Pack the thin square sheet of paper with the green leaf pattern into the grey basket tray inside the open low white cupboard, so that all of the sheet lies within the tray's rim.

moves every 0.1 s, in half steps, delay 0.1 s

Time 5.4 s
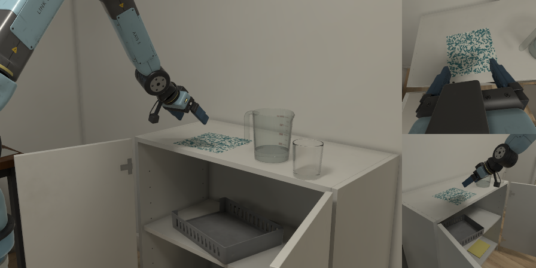C514 R495579612549565559577500436094e433458511

R543568545
R542572546
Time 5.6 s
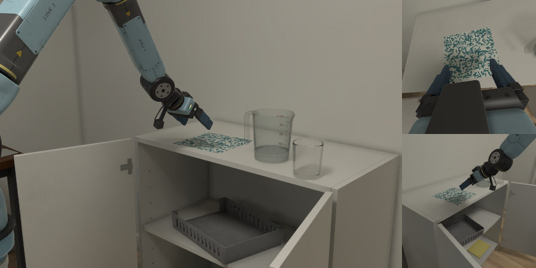C514 R499586617550564558576500435094e437464517

R534562535e549560534
R517546522e540544520
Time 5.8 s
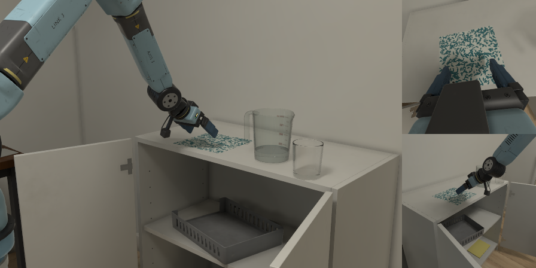C514 R503593621550564558576500435094e442471521

R510530508e524526509
R501520503e515516506
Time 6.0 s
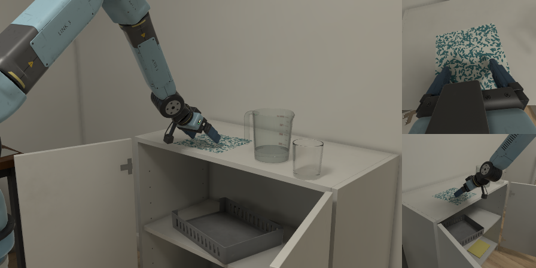C514 R504597622550564558576500435094e444474523

R501512498e509510504
R501508498e506506502
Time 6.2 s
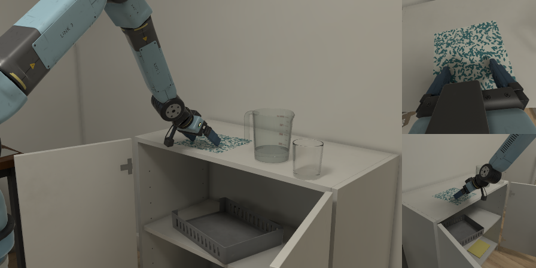C514 R504599622550564558576500435094e445475523

Re504504501
hold
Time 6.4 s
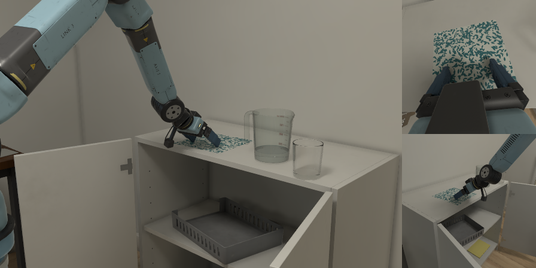C514 R504599622550564559576500435094e446475523

hold
R501504498500500500490
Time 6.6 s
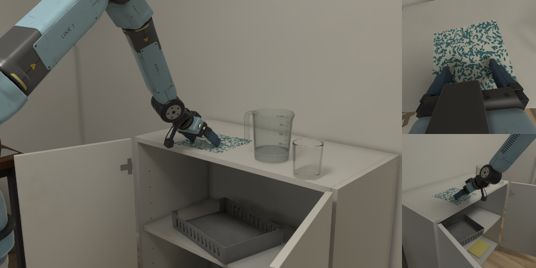C514 R504599622550564559576500435094e446475523

R501504498500500500490
R501504498499500502490
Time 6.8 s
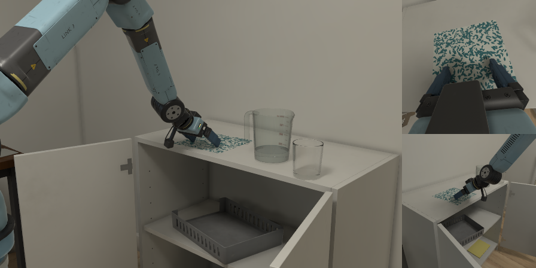C514 R504599622550563559576500435093e446475522

R500506500497500501490
R500504500497500501490
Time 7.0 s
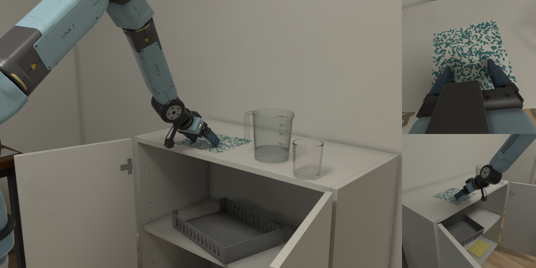C514 R504599622550564559576500435083e446475523

R498504499500500500490
R503504497500500500490
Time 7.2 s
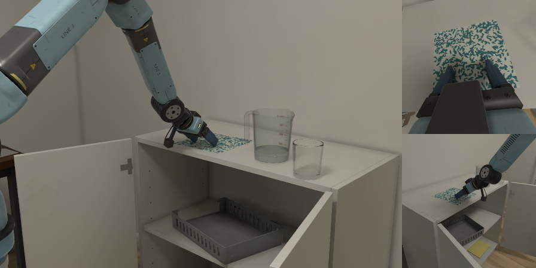C514 R504599622550563559576500435074e446475523

R501504498499500502490
R501504498497500501490
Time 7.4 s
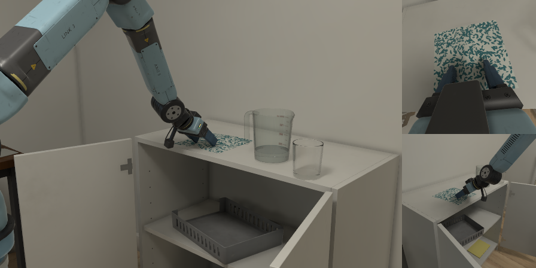C514 R504599622550563559576500436064e446475522

R498504499498500499490
R498504499500500500490
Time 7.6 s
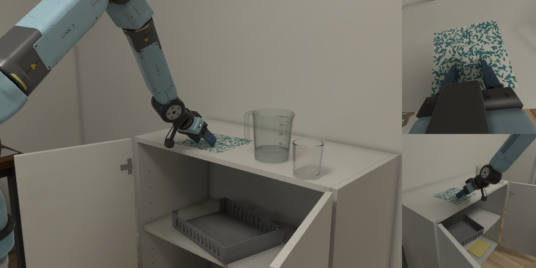C514 R504599622550563559576500436054e446475523

R501506498499500502490
R503504497497500501490
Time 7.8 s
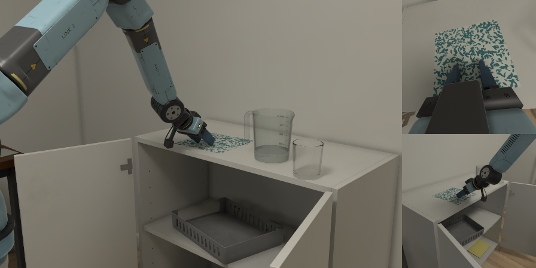C514 R504599622550563559577500436045e446476522

R501504498497500501490
R501504498499500502490
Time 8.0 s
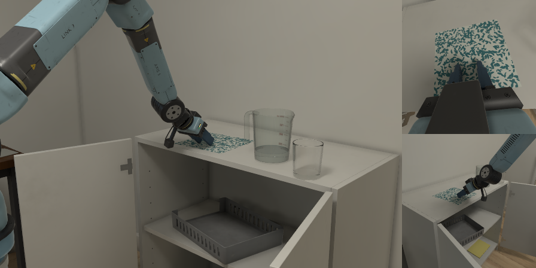C514 R504599622550564559577500436035e446475523

R501504498500500500490
R501504498500500500490
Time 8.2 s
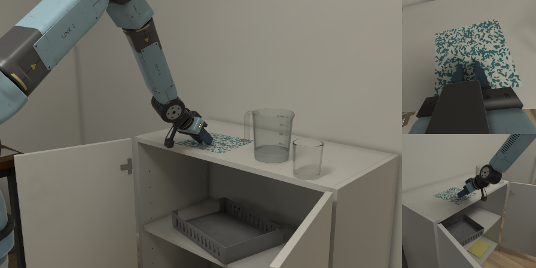C514 R504599622550563559577500436025e446475522

R498504499497500501490
R501506498497500501491
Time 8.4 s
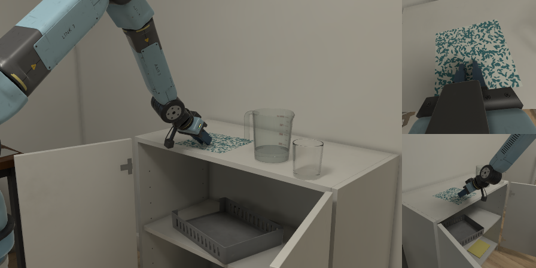C514 R504599622550563559577500436016e446475523

R498504499499500502492
hold
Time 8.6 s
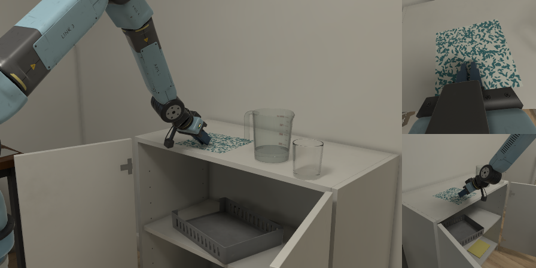C514 R504599622550564559577500436007e446475523

R501504498500500500497
hold
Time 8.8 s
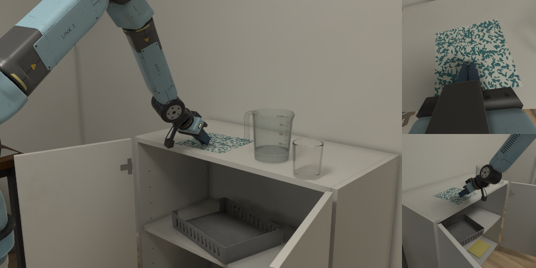C514 R504599622550563559577500436000e447475522

R498506499497500501507
hold
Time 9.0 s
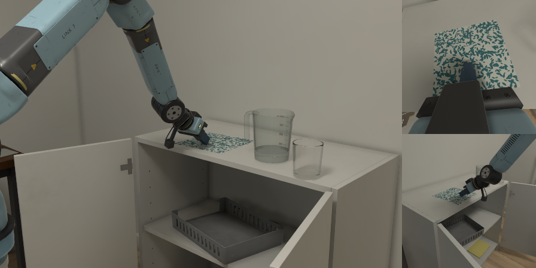C514 R504599622550563559577500436000e446475523

R497504501499500502500
R501504498
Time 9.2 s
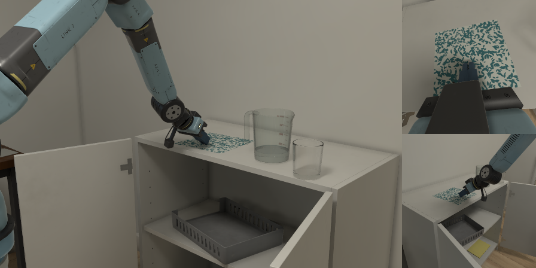C514 R504599622550563559577500436003e446475523

hold
hold
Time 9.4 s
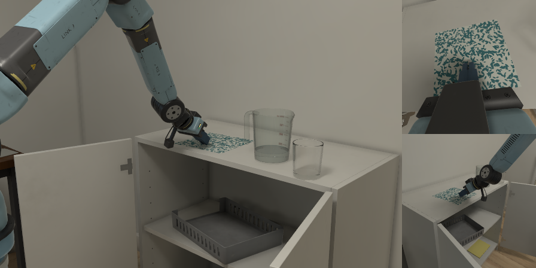C514 R504599622550563559577500436003e446475523

hold
R501494498500500500540
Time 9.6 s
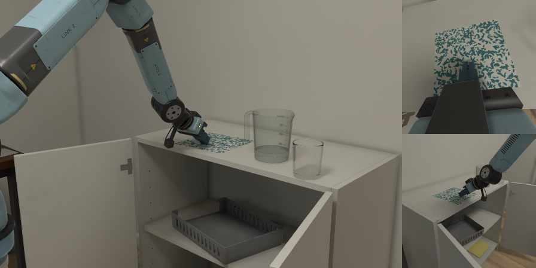C514 R504599622550563559577500436003e446475523

R501488498499500502540
R501484498499500502540
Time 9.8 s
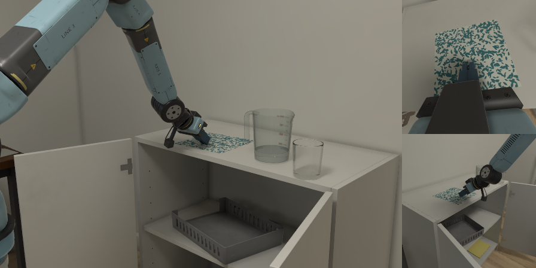C514 R504598622550564559577500436012e446475522

R501484498498500499540
R503486499500500500540
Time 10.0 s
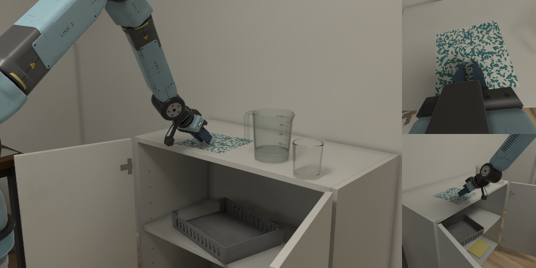C514 R504596622550564559577500436030e445474522

R503490499500500500540
R503496497500500500540
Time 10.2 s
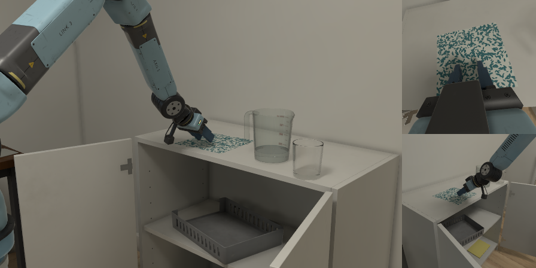C514 R505595621549564559577500436048e445473522

R498498499500500500540
R501500498500500500537
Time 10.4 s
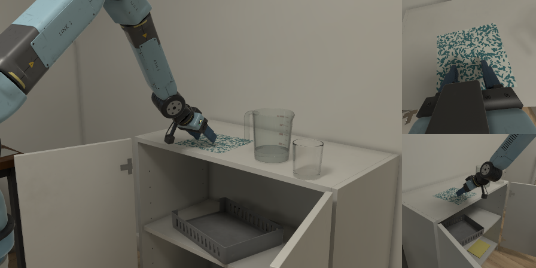C514 R504595621549564559577500436070e445473522

R501502498
R503506499
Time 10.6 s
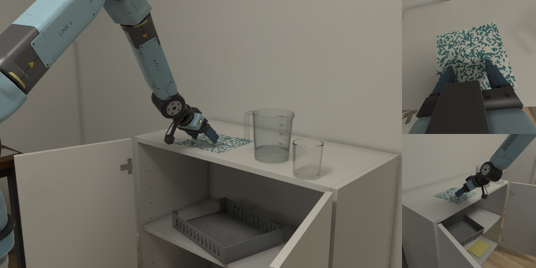C514 R504596621549564559577500436084e445473522

R503508499
R501510498
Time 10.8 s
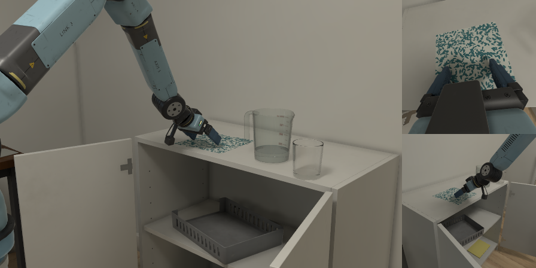C514 R505597621549564559577500436094e445474522

R501510498
R500510500
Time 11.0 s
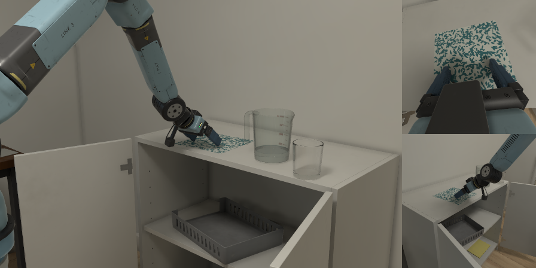C514 R505599621550564559577500436094e446475522

R500510500
hold
